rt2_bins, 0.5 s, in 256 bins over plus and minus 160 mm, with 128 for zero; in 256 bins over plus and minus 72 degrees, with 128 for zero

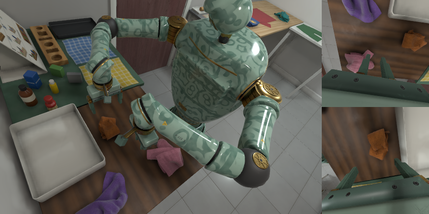R 517 -144 118, -5 6 -100, 100 -8 -6, 105. L 506 82 152, -5 -1 -100, -14 -99 2, 30. Base. Camera 714 263 716, -51 -37 -78, -76 62 21

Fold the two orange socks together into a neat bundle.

0 145 167 124 121 128 138 10 118 189 143 127 133 125 186 128 128 128
